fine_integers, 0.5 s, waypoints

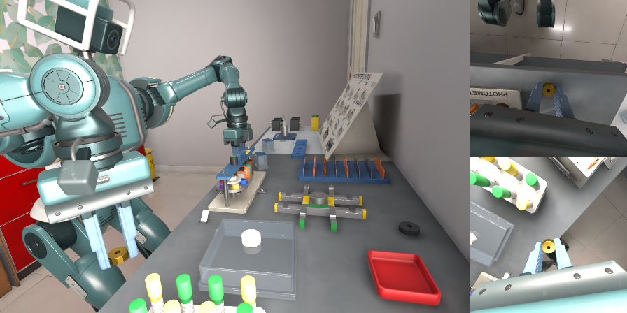R 393 -389 86, 0 1 -100, -63 -78 -1, 23. L 388 173 18, -1 0 -100, 16 99 0, 24. Base. Camera 643 -619 290, -31 91 -29, 95 30 -8
39294,-38916,8635,-29497,10427,23,2332,38769,17326,1817,-2501,-31229,-36,2372,0,0,0

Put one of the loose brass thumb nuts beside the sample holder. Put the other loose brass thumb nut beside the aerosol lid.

39125,-40149,2005,-29480,10615,-73,0,38753,17322,1695,-2490,-31227,-35,0,-19,-3,0
